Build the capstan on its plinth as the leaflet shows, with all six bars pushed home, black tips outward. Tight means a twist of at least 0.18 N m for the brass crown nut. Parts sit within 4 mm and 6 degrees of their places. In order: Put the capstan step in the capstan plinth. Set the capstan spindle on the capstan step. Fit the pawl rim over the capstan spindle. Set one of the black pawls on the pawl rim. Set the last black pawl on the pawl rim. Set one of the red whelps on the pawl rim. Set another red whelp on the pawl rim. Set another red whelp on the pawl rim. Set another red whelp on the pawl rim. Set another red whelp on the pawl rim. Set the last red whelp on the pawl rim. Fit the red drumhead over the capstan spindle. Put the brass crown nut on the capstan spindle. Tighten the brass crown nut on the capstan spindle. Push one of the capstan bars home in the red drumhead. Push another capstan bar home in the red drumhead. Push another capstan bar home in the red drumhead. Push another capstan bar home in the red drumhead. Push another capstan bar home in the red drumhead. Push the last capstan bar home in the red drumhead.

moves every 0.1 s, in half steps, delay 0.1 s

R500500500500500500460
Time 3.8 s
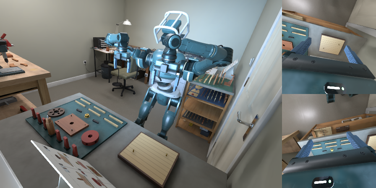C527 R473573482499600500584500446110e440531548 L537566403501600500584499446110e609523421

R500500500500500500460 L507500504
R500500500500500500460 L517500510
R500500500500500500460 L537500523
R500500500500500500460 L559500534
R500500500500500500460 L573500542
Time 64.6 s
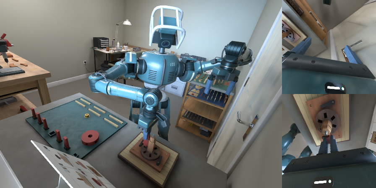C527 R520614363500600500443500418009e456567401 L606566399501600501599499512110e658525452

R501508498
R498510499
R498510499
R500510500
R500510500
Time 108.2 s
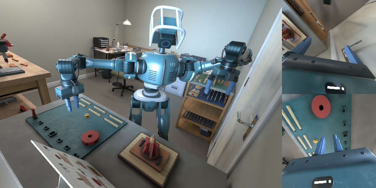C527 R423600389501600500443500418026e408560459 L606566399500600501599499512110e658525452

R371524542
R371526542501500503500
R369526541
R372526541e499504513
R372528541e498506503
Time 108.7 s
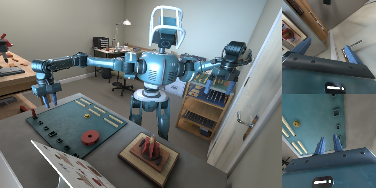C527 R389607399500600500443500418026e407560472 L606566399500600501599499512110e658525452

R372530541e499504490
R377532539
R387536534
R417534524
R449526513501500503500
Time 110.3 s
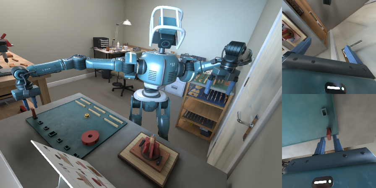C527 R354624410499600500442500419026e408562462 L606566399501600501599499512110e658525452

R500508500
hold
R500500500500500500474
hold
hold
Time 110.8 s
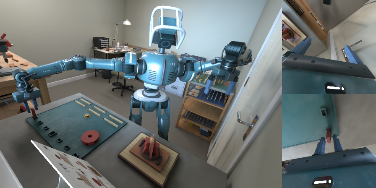C527 R354626410499600500442500419020e408562462 L606566399501600501599499512110e658525452

hold
hold
hold
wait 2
R500482500
R507466497500502500500
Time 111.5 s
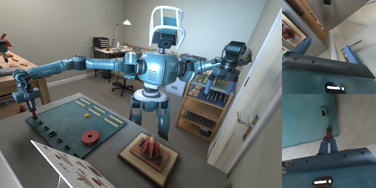C527 R354626410499600500442500419009e408562462 L606566399501600501599499512110e658525452

R534456490500510500500
R564454483500520500500
R597456475500530500500
R621462471498538499500e498502546 Le500498500
R634470470498542499500
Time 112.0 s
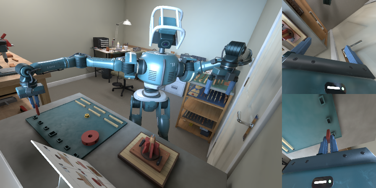C527 R369615406499600500429499429009e407561473 L606566399501600501599499512110e658525452

R635474468499544497500
R637478469499544497500
R637478469499542497500
R638478470499542497500
R638480470501544498500
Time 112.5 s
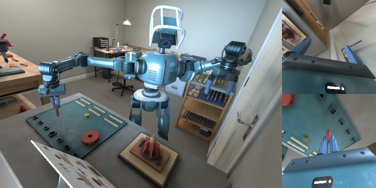C527 R400608399499600499409498458009e407560474 L606566399501600501599499512110e658525452

R638480470501544498500
R636480471501542498500
R636478471499542497500
R636478471499544497500
R636478471499544497500e522494408 Le500500500
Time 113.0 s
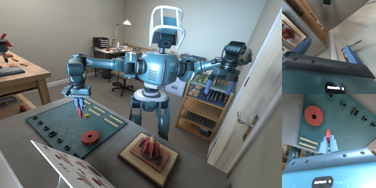C527 R439602391499600500400499499009e409560456 L606566399501600501599499512110e658525452

R636478471501544498500e531488400
R636478471500542500500e542484394
R636480471500542500500
R635478468498544499500
R632476469499544497500
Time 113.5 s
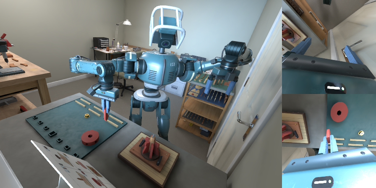C527 R475596384499600500407499537009e421557428 L606566399501600501599499512110e658525452

R632478469501544498500
R633478467500544500500e595472411
R634480465498542499500
R633482464498542499500
R632496461498544499500
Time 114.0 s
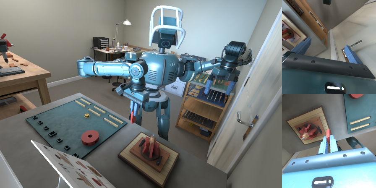C527 R507590376499600500425499567009e441552409 L606566399501600501599499512110e658525452

R625516457498542499500
R603544455498536499500
R572568455498528499500
R532586463498520499500
R500592474498512499500
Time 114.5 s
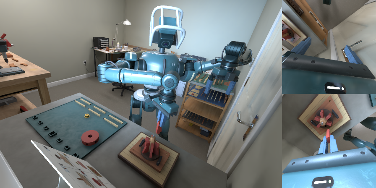C527 R537599365499600500453499588009e470555397 L606566399501600501599499512110e658525452

R488580485
R490556494500502500500
R496528500
R498510499
hold
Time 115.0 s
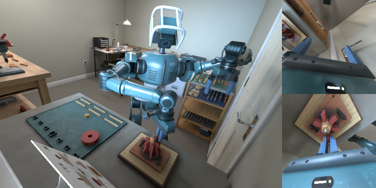C527 R535614362499600500457500590009e469561397 L606566399501600501599499512110e658525452

hold
hold
R497500501
R494502499499500497500
R494506499
R494508499
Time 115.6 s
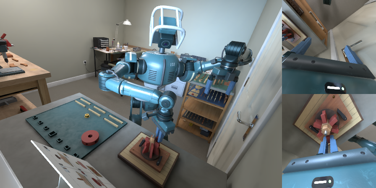C527 R534615362500600500457501590009e467561397 L606566399501600501599499512110e658525452

R497510501
R497514501
R497518501
R498500499
hold
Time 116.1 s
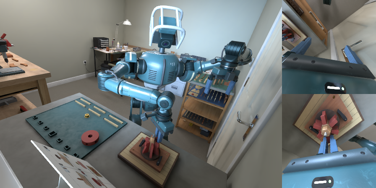C527 R534615362501600500457501590009e467562397 L606566399501600500599499512110e658525452

hold
hold
hold
hold
R500498500
R499494502
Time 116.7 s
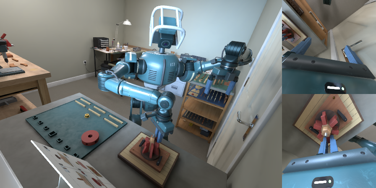C527 R534615362500600500457500590009e467561397 L606566399501600501599499512110e658525452

R500492500
R500492500
hold
hold
hold
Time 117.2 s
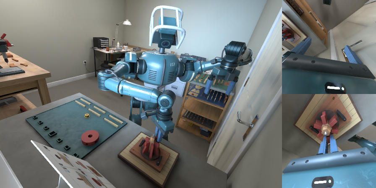C527 R534613362500600500457500590009e467561397 L606566399501600501599499512110e658525452

R500502500
R498506499499500502500
R498508499
R500510500
R500510500
R500512500
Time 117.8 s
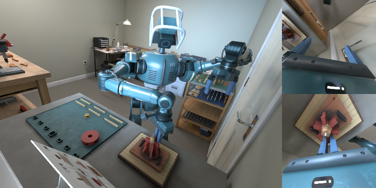C527 R534615362500600499457501590009e467562397 L606566399501600501599499512110e658525452

R500510500
R500510500
R500508500
R500508500
hold
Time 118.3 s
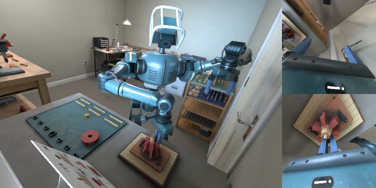C527 R534618362500600499457501590009e467563397 L606566399501600501599499512110e658525452

hold
R500500500
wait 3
R500500500500500500510
R500500500500500500506
hold
hold
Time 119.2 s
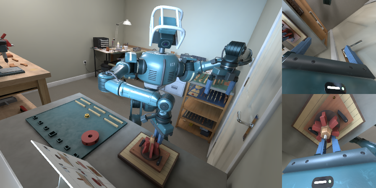C527 R534618362500600499457501590015e467563397 L606566399501600501599499512110e658525452

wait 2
R500486500
R500464500
R497428501
R493402503
R483402508500496500500
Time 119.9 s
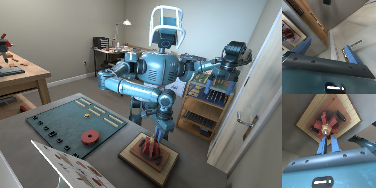C527 R533607362500600499457501590015e467556398 L606566399501600501599499512110e658525452

R471424517500494500540
R454466528500490500540
R437502537500488500540
R414528544502484501540
R395538548502482501540
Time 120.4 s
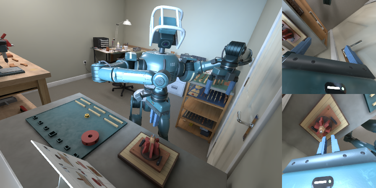C527 R522596369500600498450501586024e452554403 L606566399500600501599499512110e658525452

R385542546503480499540
R382542540503480499540
R380542531502480501540
R378542526500478500540
R376544518500478500540
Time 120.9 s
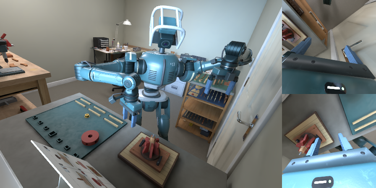C527 R492607379500600499435501576069e426561422 L606566399500600501599499512110e658525452

R376546510502480501533
R378550500501480503500
R379552494501480503500
R389558490502482501500
R404560488500484500500
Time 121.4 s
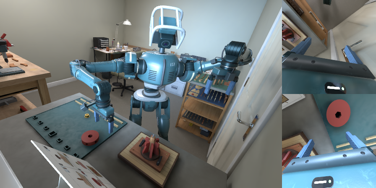C527 R459620379500600500422500563106e414564441 L606566399500600501599499512110e658525452

R436554489499488502500
R464540494499494502500
R488522497
hold
hold
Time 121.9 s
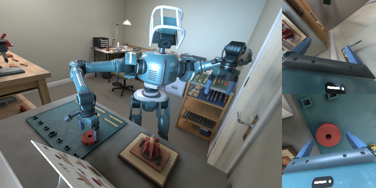C527 R447631377500600500418500557106e413565444 L606566399501600501599499512110e658525452

hold
hold
R503514499e501496494
R504528500
R504536500
R502534501
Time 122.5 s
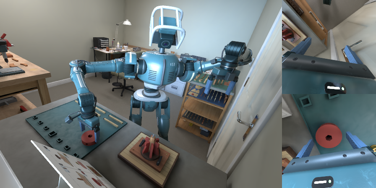C527 R448634377500600500418500557106e413565442 L606566399501600501599499512110e658525452

R500522500
hold
hold
R499498502500500500460
R499500502500500500460
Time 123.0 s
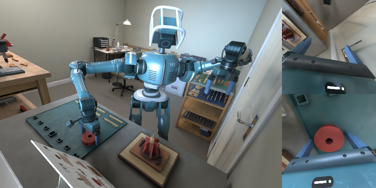C527 R448638377500600500418500557105e413566442 L606566399501600501599499512110e658525452

R500500500500500500460
R500500500500500500460
R500500500500500500490
R500500500500500500490
R500500500500500500490
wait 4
R500496500 L500496500
R500486500e501486498 L500486500e500486500
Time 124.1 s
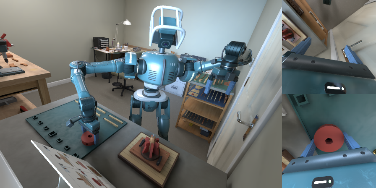C527 R448638377500600500418500557086e413566442 L606566399501600501599499512110e658525452

R500472500e501470498 L500472500e500470500
R500458500e501458498 L500460500e500458500
R500448500e500456500 L500450500e498454499
R500444500e500454500 L500446500e498454499
R500452500e500454500 L500450500e500456500
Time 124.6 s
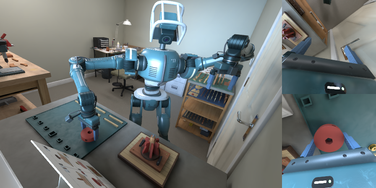C527 R448628377499600500418500557086e413556442 L606557399501600501599499512110e657515452

R500454500e500456500 L500454500e500456500
R500456500e501456498 L500458500e500456500
R500456500e500456500 L500456500e500456500
R500458500e501458498 L500458500e500458500
R500460500e501458498 L500460500e500458500
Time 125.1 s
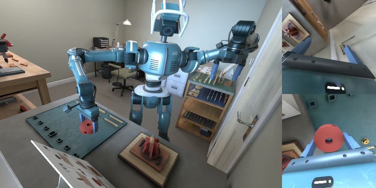C527 R448616377500600500418500557086e413544442 L606544399501600501599499512110e657504451

R500458500e501458498 L500460500e500458500
R501458498e501458498 L500458500e502458501
R500466500e501460498 L502466501e502460501
R500480500e501470498 L502480501e503470502
hold
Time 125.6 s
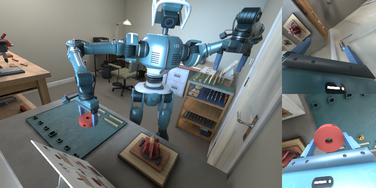C527 R448606377500600500418500557086e413534442 L606535399501600501599499512110e658493452

R500498500
hold
hold
hold
R512486503
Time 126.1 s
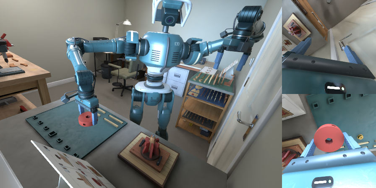C527 R448606377500600500418500557086e413534442 L606534399501600501599499512110e658493452

R532474506
R572468509
R610470509 L500500500
R632476504
R639482496e551506417
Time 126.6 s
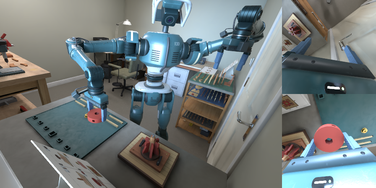C527 R465600379499600500418500557086e418534434 L606534399501600501599499512110e658493452

R639486485e567506407
R638490475e579506406
R636492462e593502407
R631492452e606502412
R626492441
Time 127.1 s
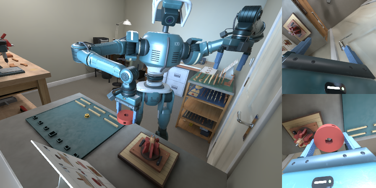C527 R501597373499600500418499557086e440536409 L606534399501600501599499512110e658493452

R617494436
R592508442498498499500
R566522454
R534538472
R513542487
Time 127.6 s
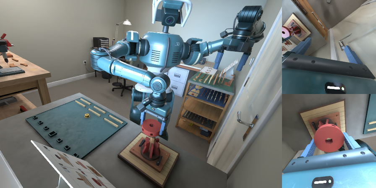C527 R525598360499600500417499556086e461537399 L606534399501600501599499512110e658493452

R502528497
R498510499
R498500499
hold
hold
hold
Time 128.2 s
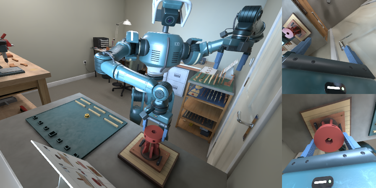C527 R527604359499600500417500556086e464540399 L606534399501600501599499512110e658493452

R500502500
R500506500501502498500
R500508500502502497500
R500510500
R500510500
R500512500
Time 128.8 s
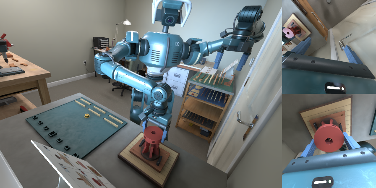C527 R527606359501600501418500557086e464542399 L606534399501600501599499512110e658493452

R500510500
R499512502
R500512500
R500512500
R502510501
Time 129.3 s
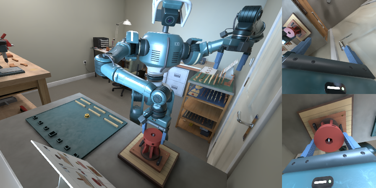C527 R527609358501600501418500557086e464543399 L606534399501600501599499512110e658493452

R502510501
R500510500
R500508500
R500504500
hold
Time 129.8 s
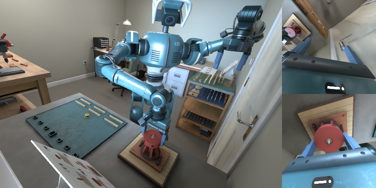C527 R527611358501600500418500557086e464544399 L606534399501600501599499512110e658493452

hold
R500500500
hold
hold
hold
R500500500500500500518
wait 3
